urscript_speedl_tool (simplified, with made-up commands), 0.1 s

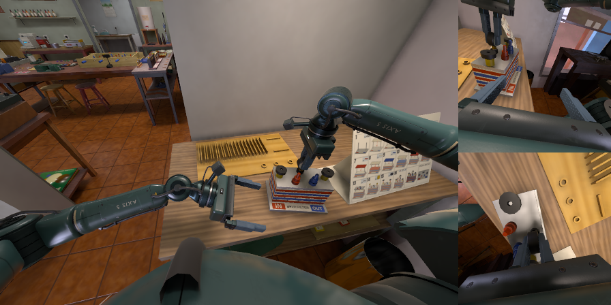R 245 361 348, -2 100 1, 8 -1 100, 17. L 77 376 210, 96 29 -6, -7 0 -100, 110. Base. Camera 510, 0 67 74, 100 0 0

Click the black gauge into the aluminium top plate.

right: speedl(in_tool([-0.002, 0.000, 0.046, 0.00, 0.00, 0.00]), a=5)
right: rq_move(232)
left: speedl(in_tool([0.000, 0.000, 0.000, 0.00, 0.00, 0.00]), a=5)
left: rq_move(0)
set_base([0.000, 0.000, 0.00])
